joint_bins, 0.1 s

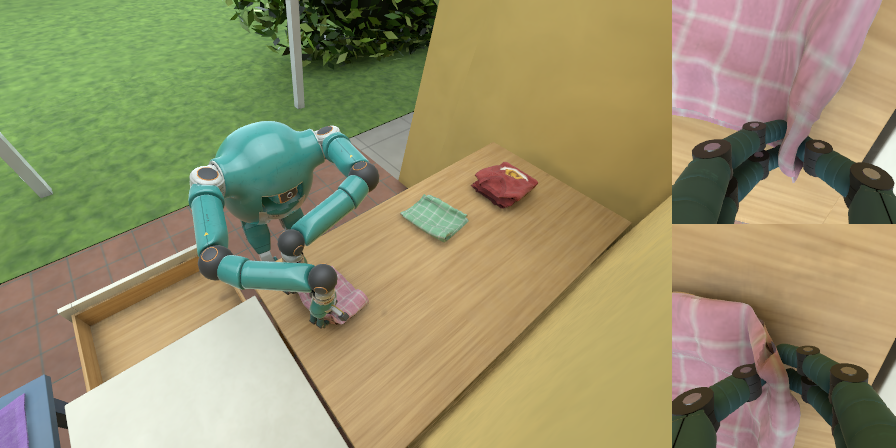R joints 115 42 -64 68 -94 99 -62, 624 -90 853, 1 0 -100, 39 -92 0, 0, tips 0 -15 145, 12 1 147, -12 4 147. L joints 137 25 -92 78 -70 79 13, 485 -111 852, 0 0 -100, 39 -92 0, 0, tips 0 13 145, 12 -4 146, -12 -1 146. Torso joints 338. Base. Camera 972 -279 1763, -55 35 -76, 51 86 2

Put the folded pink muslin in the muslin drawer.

131 127 129 126 129 131 128 0 128 128 128 128 128 128 128 128 128 130 130 130 129 130 131 128 0 128 128 128 128 128 128 128 128 128 128 128 128 128
